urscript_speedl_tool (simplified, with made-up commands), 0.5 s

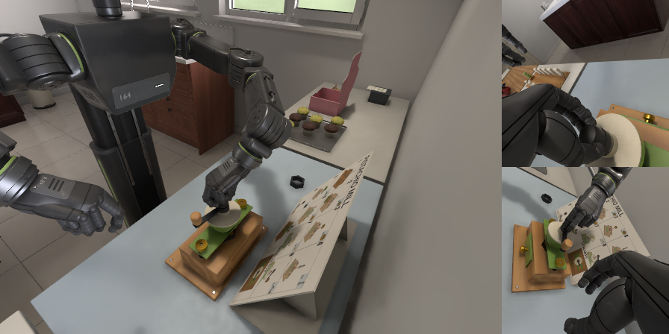R -238 319 240, -1 100 1, 97 0 25, 38, tips 12 14 104, 20 65 105, 6 64 105, -9 34 55, -18 33 50. L -51 395 381, -1 100 0, 91 1 42, 19, tips 14 -22 105, 20 -53 106, 5 -55 105, -8 -34 49, -18 -34 44. Base. Camera 591, 2 62 79, 100 -4 0

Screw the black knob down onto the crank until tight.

right: speedl(in_tool([0.000, 0.000, 0.000, 0.00, 0.00, 0.00]), a=5)
right: rq_move(136)
right: set_thumb([0.000, 0.000, 0.000])
right: set_index([0.000, 0.000, 0.000])
right: set_middle([0.000, 0.000, 0.000])
right: set_ring([0.000, 0.000, 0.000])
right: set_little([0.000, 0.000, 0.000])
left: speedl(in_tool([0.001, -0.001, 0.000, 0.00, 0.00, 0.00]), a=5)
left: rq_move(185)
left: set_thumb([0.000, 0.039, 0.012])
left: set_index([0.003, -0.025, 0.006])
left: set_middle([0.001, -0.017, 0.006])
left: set_ring([0.001, 0.000, 0.003])
left: set_little([0.000, 0.000, 0.000])
set_base([0.000, 0.000, 0.000])
